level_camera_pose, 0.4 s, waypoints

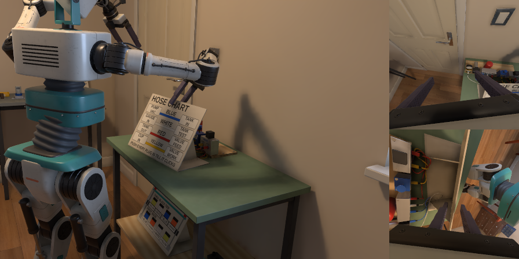R -70 319 1548, -55 83 -9, -66 -50 -56, 40. L -327 80 1823, 40 79 45, 75 0 -67, 128. Base. Camera 551, 1 27 96, 100 -5 0
R483580637445583491434450444040 L418520706540579545575500433128 B500500500

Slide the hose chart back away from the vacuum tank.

R486565635452587492431457442040
